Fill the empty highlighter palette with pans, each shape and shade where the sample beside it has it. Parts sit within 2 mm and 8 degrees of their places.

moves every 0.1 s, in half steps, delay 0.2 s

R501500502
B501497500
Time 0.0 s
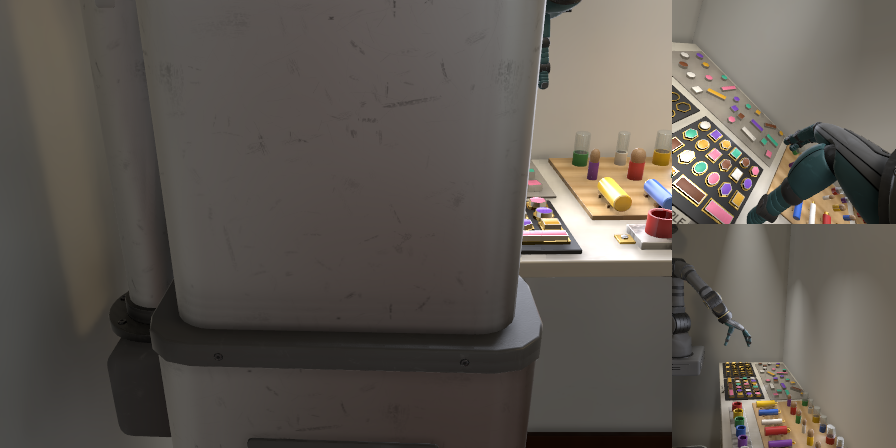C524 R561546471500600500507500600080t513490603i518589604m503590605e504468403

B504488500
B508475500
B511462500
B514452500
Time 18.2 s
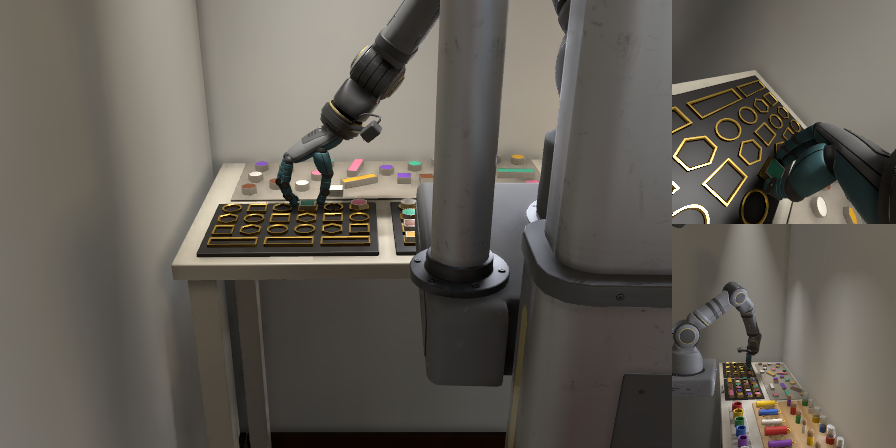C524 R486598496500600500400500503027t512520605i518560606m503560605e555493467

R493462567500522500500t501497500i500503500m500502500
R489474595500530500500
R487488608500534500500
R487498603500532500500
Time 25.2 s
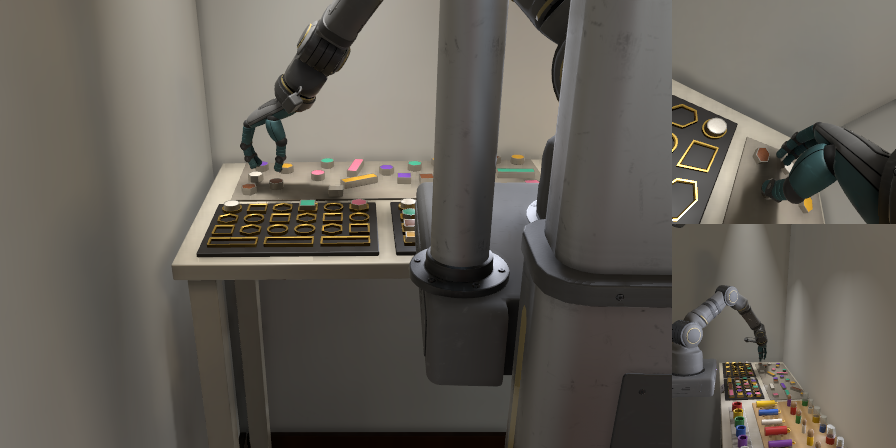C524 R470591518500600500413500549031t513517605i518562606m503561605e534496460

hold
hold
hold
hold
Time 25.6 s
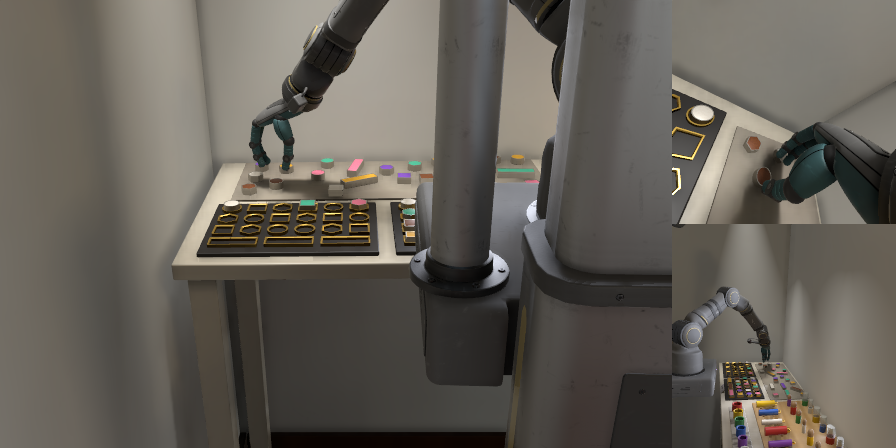C524 R472593521500600500415500552031t513517605i518562606m503561605e535497462

R502512499
R503524501
R503534501
R503538501t500505500i500496500m500497500
R502532499t500507500i500494500m500495500
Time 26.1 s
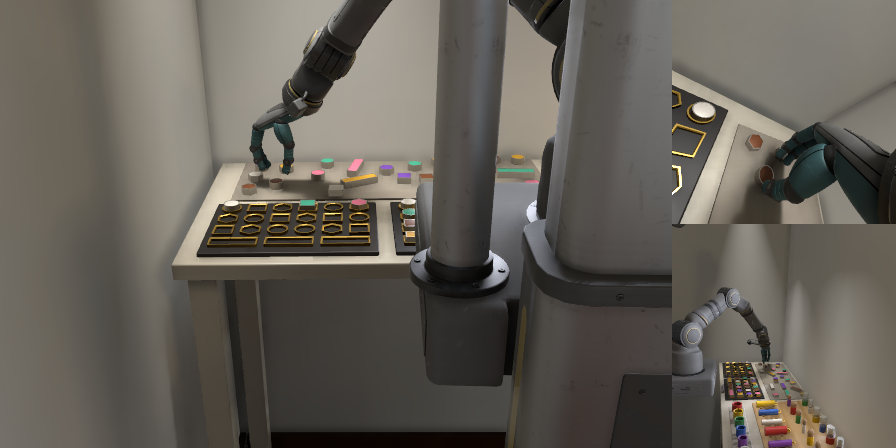C524 R472595522501600501415500552031t513517605i518562606m503561605e535498462

R502524499i500494500m500495500
Rt500506500i500494500m500495500
Rt500505500i500494500m500495500
Rt500500499i500499500m500495500
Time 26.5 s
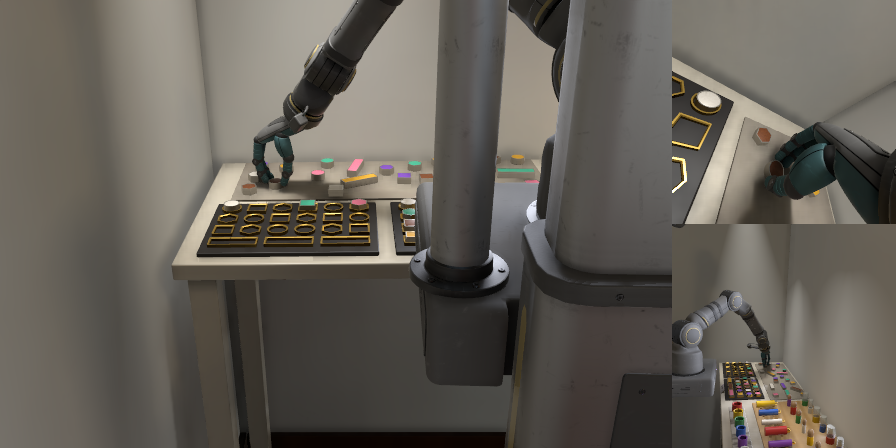C524 R472600521501600501415500552021t513523605i518556606m503557605e535501465

Rt500503499i500497499m500499500
Rt500507498i500495498m500499499
Rt501512497i500492498m500498499
R503498501
R503488501
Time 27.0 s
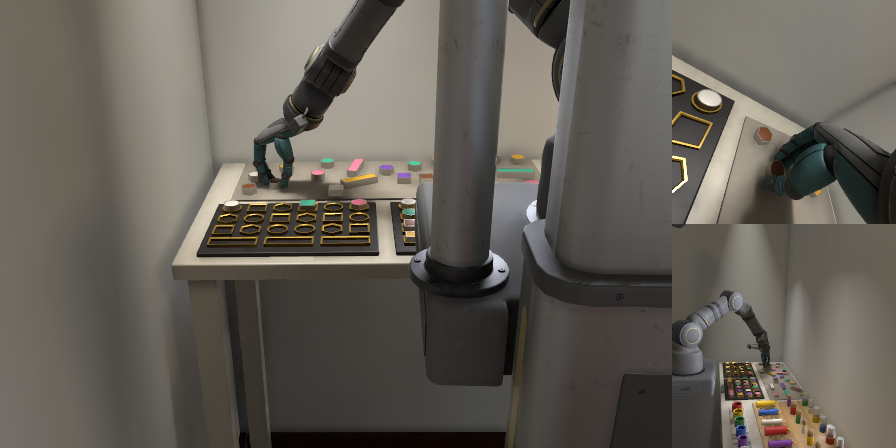C524 R472600521501600501415500552018t513523605i518554606m503554606e535502465

R503474498i499493498m501497499
R512458488498502501500
R526448473498506501500
R551456449498514501500
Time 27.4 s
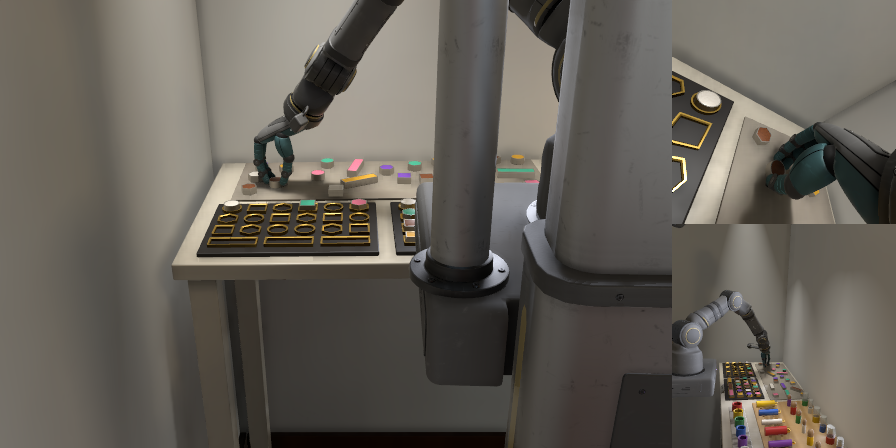C524 R472599521501600501415500552017t513525604i518554606m503554606e535501465

R573468424500522500500i499492498
R590484404500528500500
R598494395500530500500t501512497m500496498
R590500402500528500500i500491497e605462496
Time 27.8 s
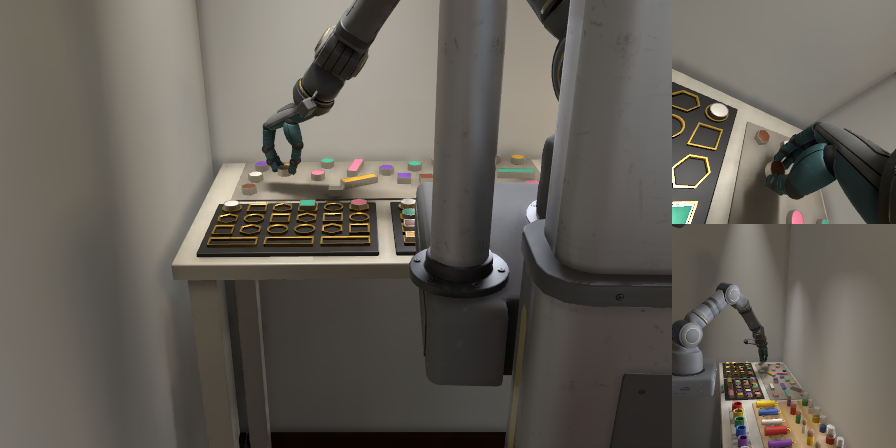C524 R478592515500600500418500557017t513525605i518554606m504554606e541492461

R576504417500522500500t502513497
R552508443500516500500
R532514467
R514516485
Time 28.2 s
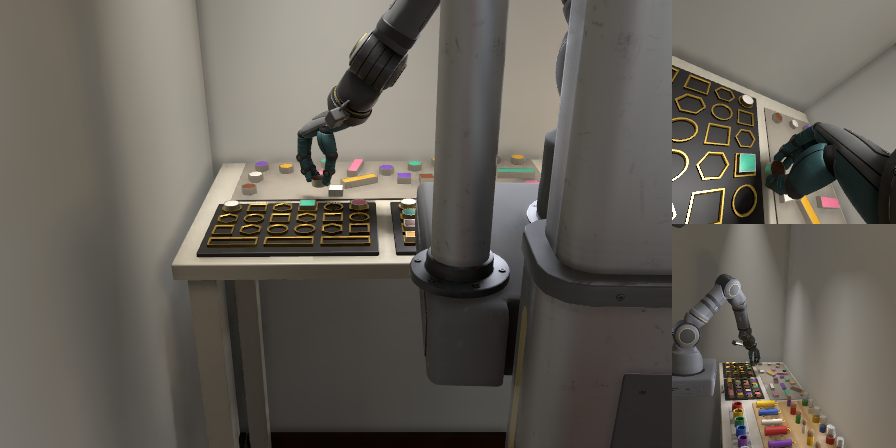C524 R492592500499600500428499569016t513524605i518554606m504554605e557484460

R506516494
R503512498
hold
hold
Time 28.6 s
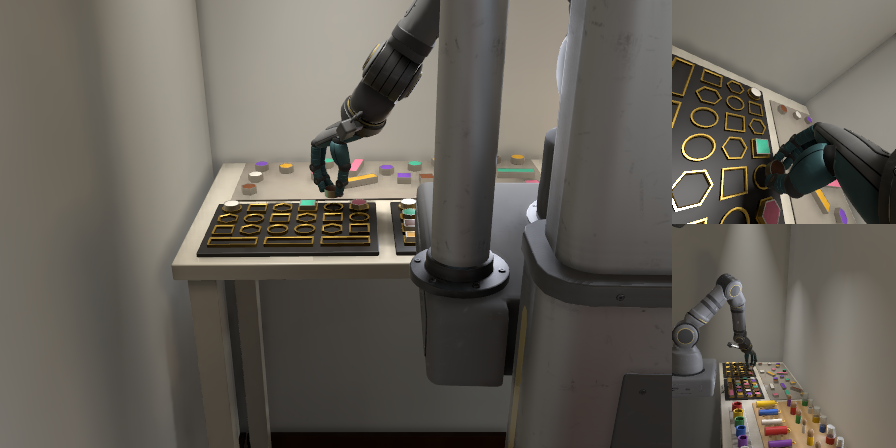C524 R496594496500600500431499572016t513525605i519554606m504554605e561485461

hold
hold
R501506502
R503510501
R503516501
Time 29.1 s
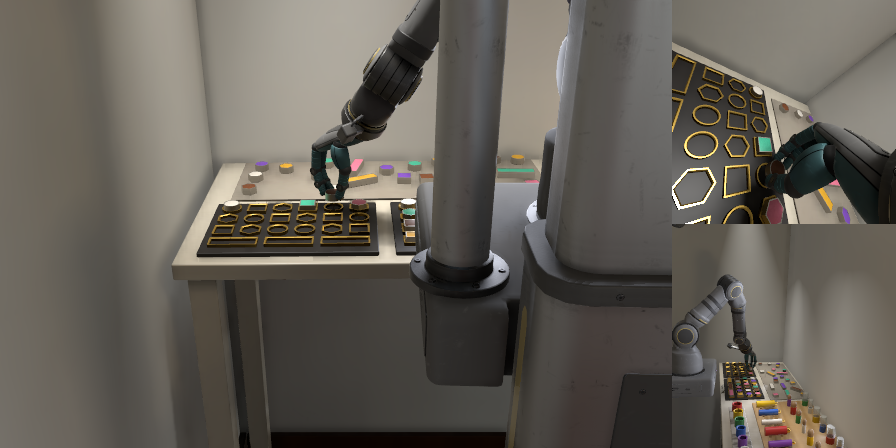C524 R496595496500600500431500572016t513525605i519554606m504554605e561486462

R502518499t501510497i499494498m500498499
R500514500t500503500i500498500m500499500
R500510500t500499500i500501500m500501500
Rt500498500i500501500m500501500
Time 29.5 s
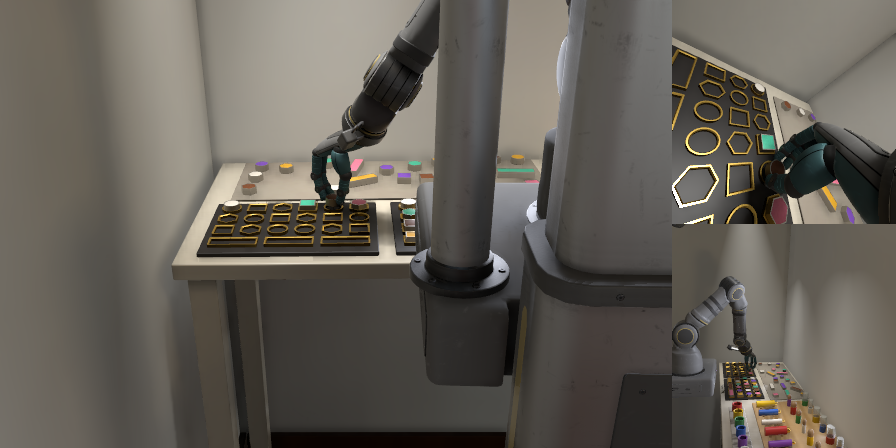C524 R496598496500600500431500572017t513525605i518554606m503554605e561487464

R503502501t500498500i500502500m500502500
Rt500498500i500502500m500503500
Rt500495500i500504500m500505500
Rt500497500m500503500
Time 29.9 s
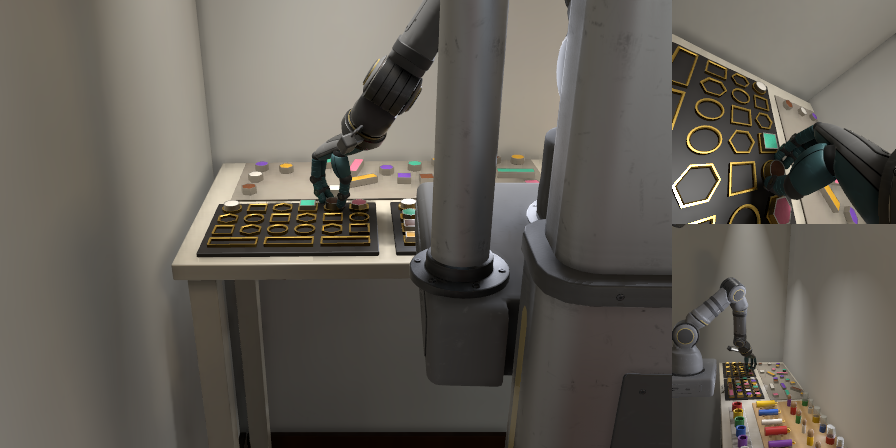C524 R496599496500600500431500572021t513522605i519556606m503556605e561488465

Rt500498499
Ri499501499
R500490500
R503478501i499500500
R514464508
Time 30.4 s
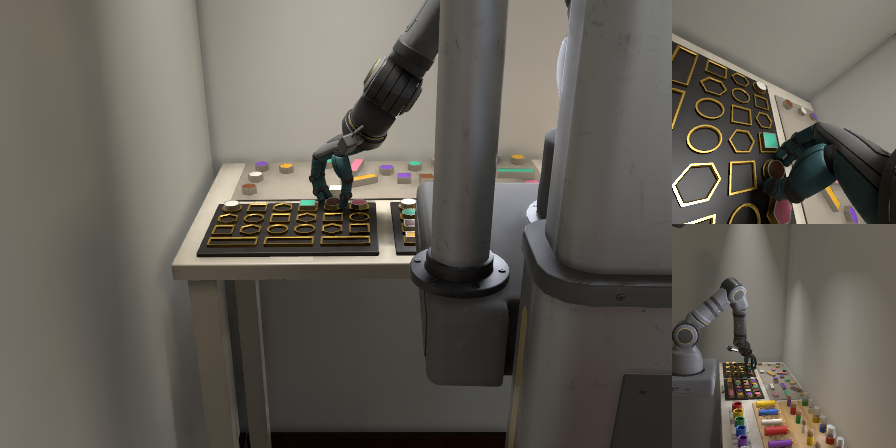C524 R496599496500600500431500572027t513519604i518559605m503559605e561489465

R530456519i500501500
R558462538498502501500t500501500i500499500
R583472557498504501500
R605486570500506500500
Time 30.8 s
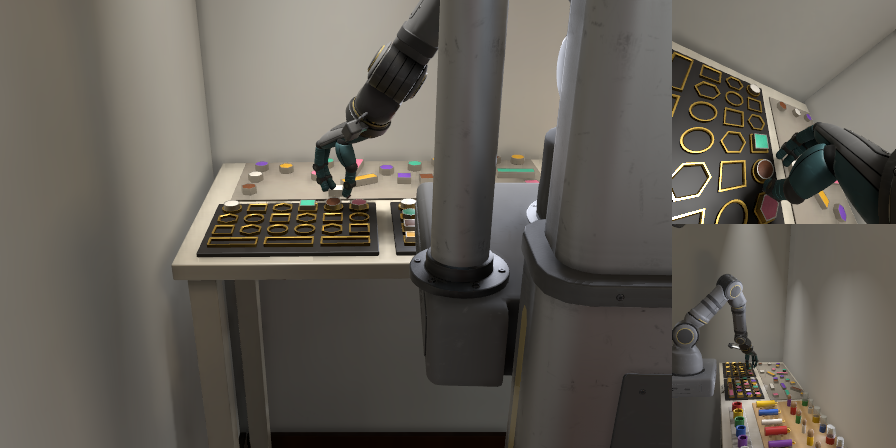C524 R498593497500600500431499572028t513519604i518560605m503559605e562485461

R616492577499506498500
R623498581499506498500
R624498582500506500500
R624500582500506500500
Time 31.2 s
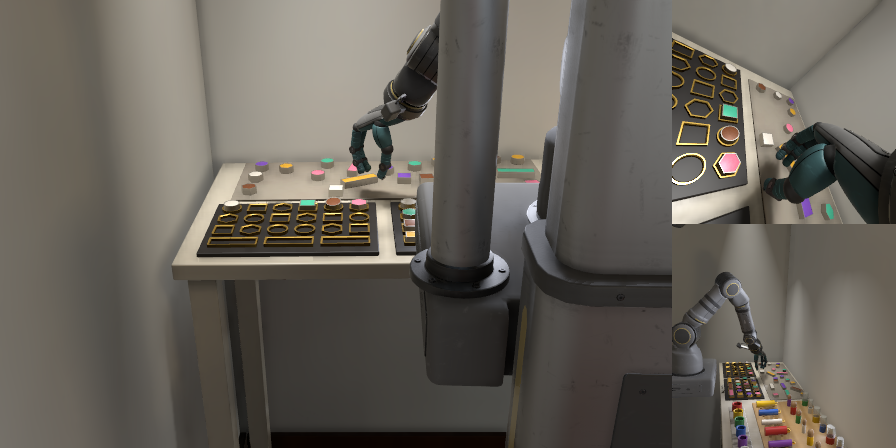C524 R514591508499600500433500574026t513520604i518559605m503559605e571483459

R624500582500506500500
R624500582500506500500
R624500582500506500500
R623500581500506500500
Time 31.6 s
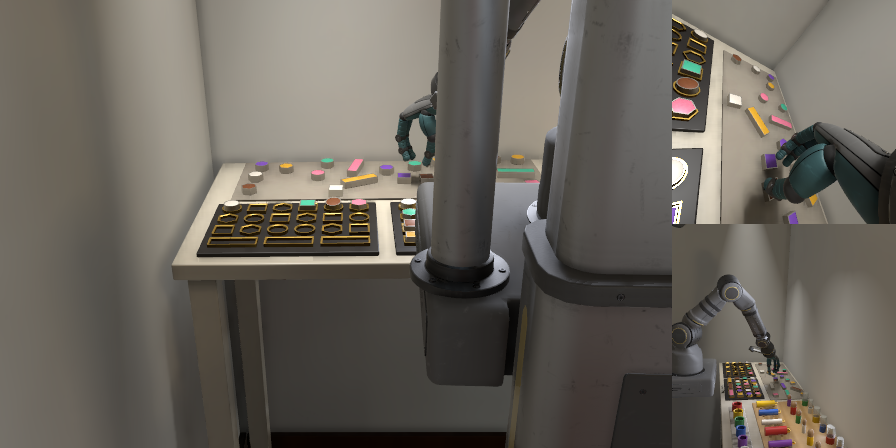C524 R533591521499600499435500576026t513520604i517559605m503559605e581486460

R622500579e533528513
R611502573502504499500e525528515
R596504564502504499500e521528515
R569506545e517524513
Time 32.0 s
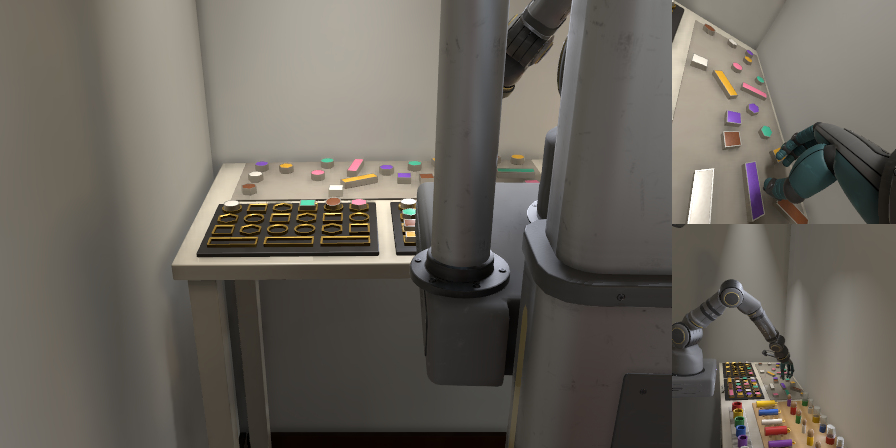C524 R552591534499600499437500578026t513520604i518559605m503559605e589490462

R542508528e511518510
R522506513e506510506
Re503506505
R503502501
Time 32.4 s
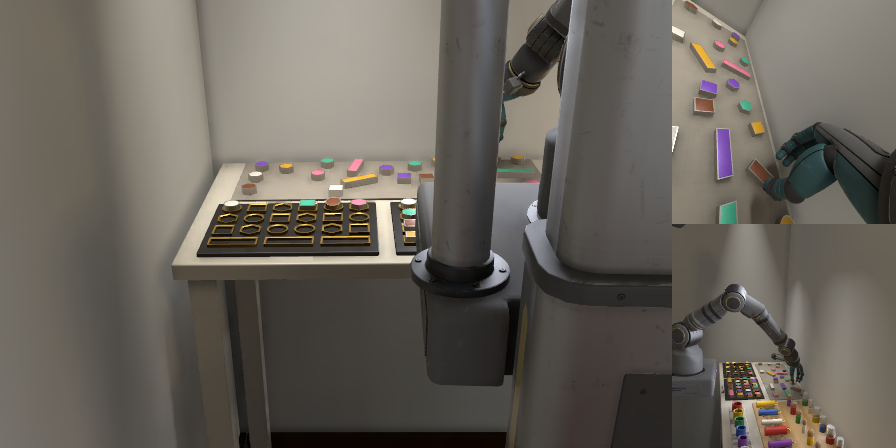C524 R562592541500600500438500579026t513520604i518559605m503559605e592494464

hold
hold
R499512503
R501526506499502498500
R501536506
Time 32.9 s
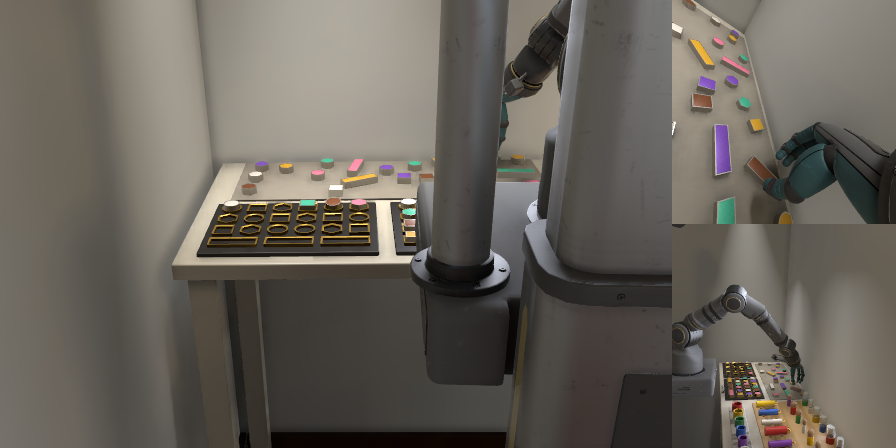C524 R563593541500600500438500579026t513520604i518559605m503559605e592495464

R502538503t500502500i500497500m500497500
R501532502500500500500t500504500i500495500m500495500
R502524499i500494500m500495500
Rt500504500i500494500m500495500
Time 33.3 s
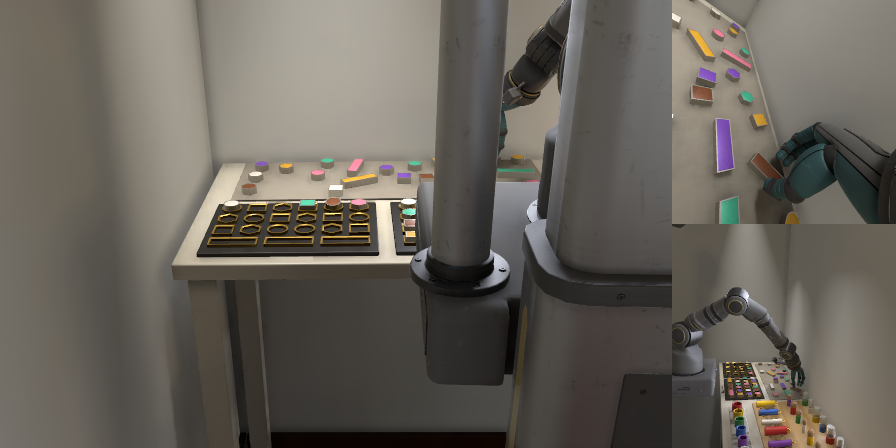C524 R563597542500600499439501579026t513520604i517558605m503559605e593498466

R500506500t500503500i500494500m500495500
Rt500503500i500494500m500495500
Rt500499500i500499500m500495500
Rt500502500i500497499m500499500
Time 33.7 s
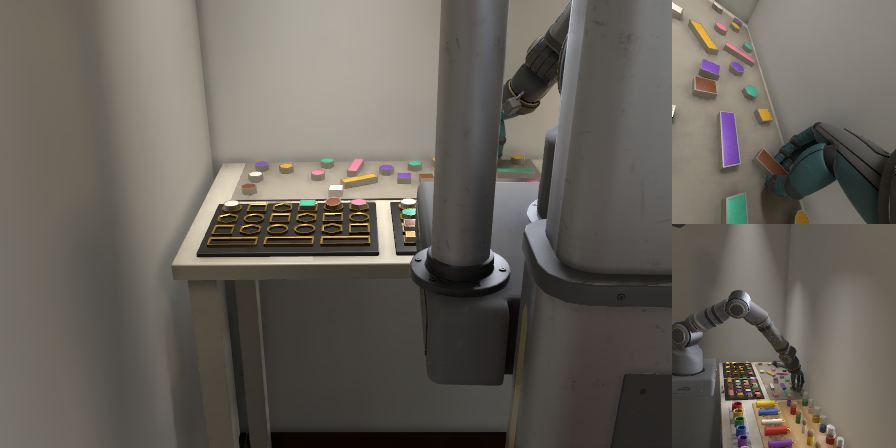C524 R563600542500600499439501579015t513524604i518552606m503553605e594500467

Rt500507498i500495498m500499499
R502498499t501512497i500493497m500498498
R502488499i500493497
R499474498t501512497i499492498m500496499
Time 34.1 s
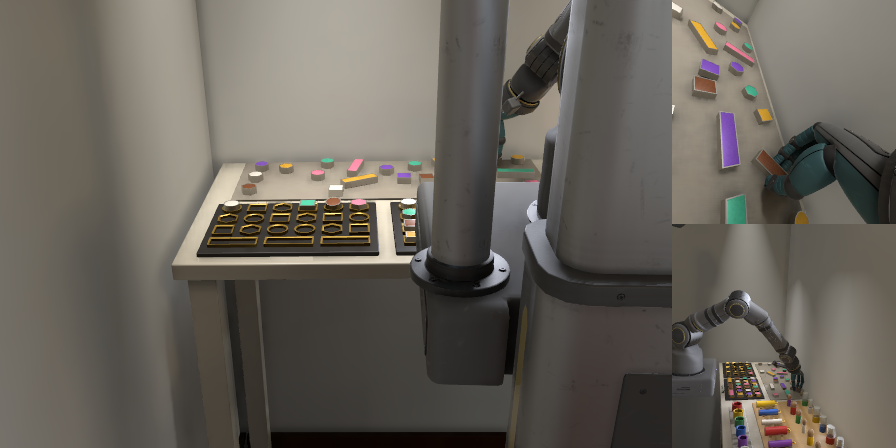C524 R563600542500600500439501579014t513524605i518550606m503551606e594500468

R489458490500502500500t501511497i499492498
R475450478500506500500
R450456455500512500500
R427468436500518500500
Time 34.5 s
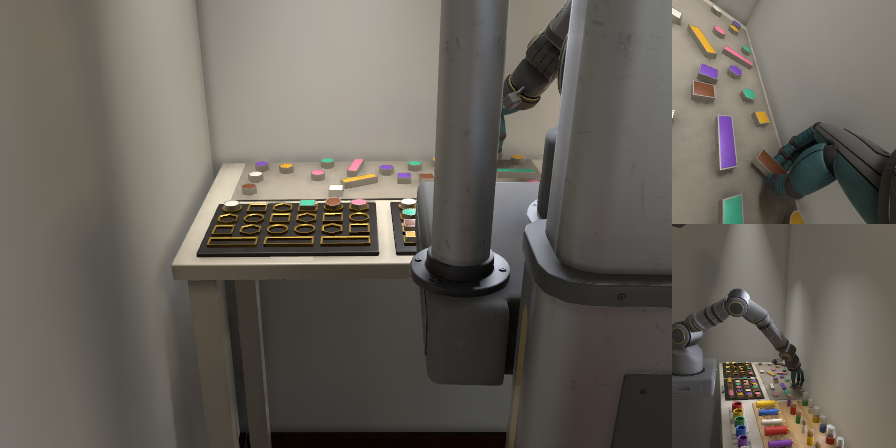C524 R563597542500600499439501579012t513525604i517550606m503551605e593498466

R410484419500522500500
R402492410498524501500
R397498405498524501500
R396500404498524501500
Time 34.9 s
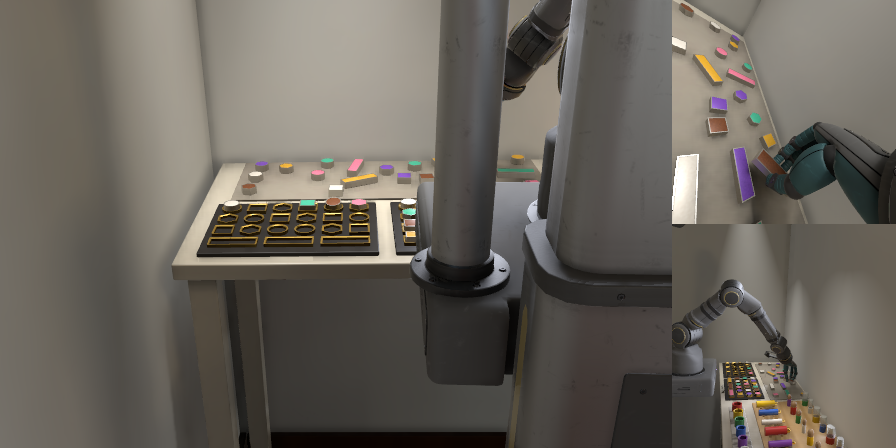C524 R553592534500600500446500584012t513525604i517550606m503551606e588489461

R396500404500526500500
R396500404500526500500
R396498404500526500500
R395500402500524500500e432486487
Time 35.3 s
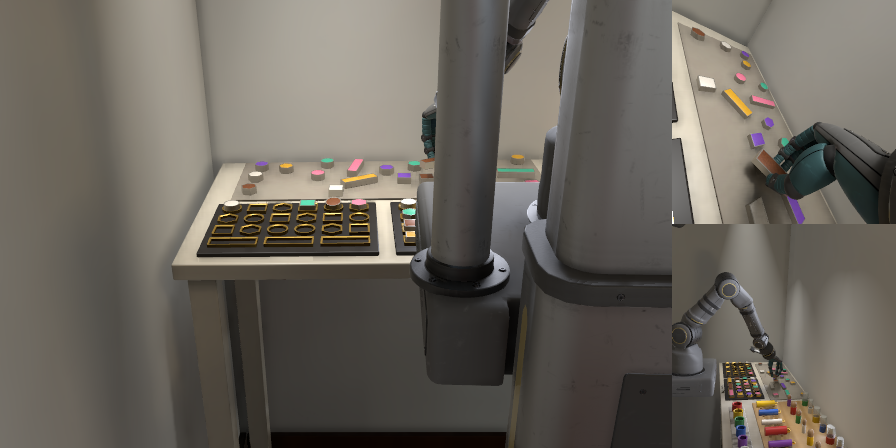C524 R537591519500600499458500591012t513525604i517550606m503551606e579483457

R396500404500524500500e435494492
R396500404500526500500e437502500
R396500404500526500500
R395500402498526501500
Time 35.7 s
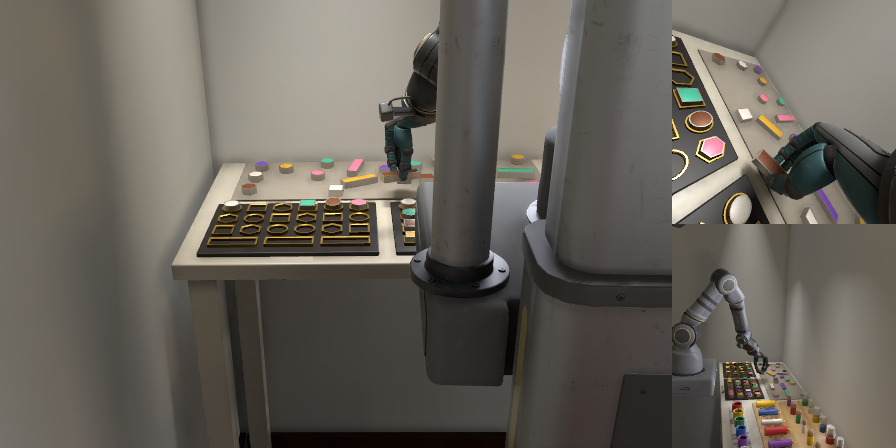C524 R520591503499600500471500596012t513525604i517550606m503551606e568480455

R396500404500526500500
R396500404498524501500
R396498404500524500500
R400500406500524500500
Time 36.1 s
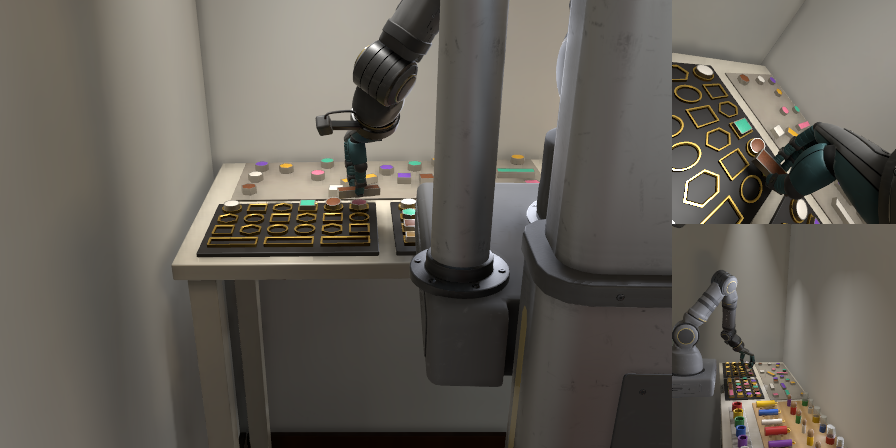C524 R503591488499600500485500599012t513525604i517550606m503551606e557482456

R410502416500522500500
R427506429500518500500
R451510453498512501500
R472514473498508501500
